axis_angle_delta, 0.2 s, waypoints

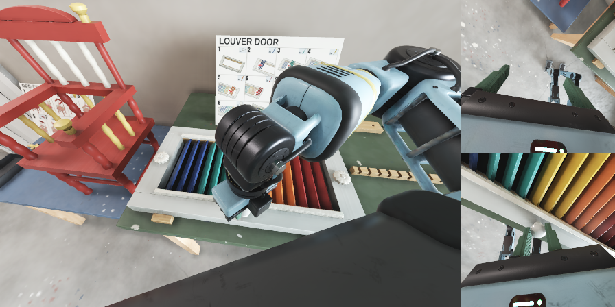R 312 -84 921, -1 -1 -100, 32 -95 1, 28. L 341 351 1029, 0 0 -100, 0 -100 0, 110. Base. Camera 202 -22 1262, 61 -18 -77, -28 -96 0

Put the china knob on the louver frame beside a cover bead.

right position: 0.0 0.0 -0.1; rotation: -0.03 -0.03 -1.00 24.0; gripper: 0.0
left position: 0.0 0.0 0.0
base: 0.0 0.0 0.0
